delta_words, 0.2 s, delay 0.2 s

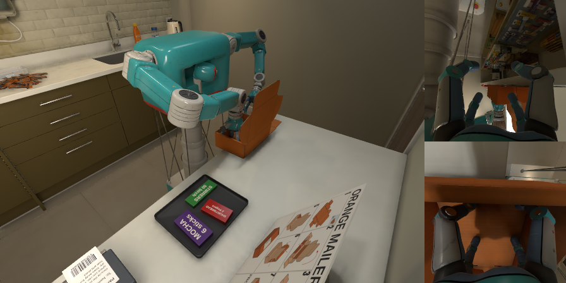R 85 561 791, 1 100 0, -12 0 99, 88, tips 0 -50 123, 51 0 123, 0 52 123, -51 0 123. L 204 579 1100, -32 62 -72, 83 55 10, 74, tips 0 44 123, 44 0 123, 0 -43 123, -43 0 123. Base. Camera 1377, -2 58 81, 100 3 0

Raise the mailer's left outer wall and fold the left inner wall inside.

R left 1 down 7 away 1 tipnear 1 ccw 1 close 2t500500500i498500500m500498500r501500500 L right 7 down 21 near 6 tipnear 3 cw 1 tipleft 2 open 1t500500500i501500500m500499500r500500500
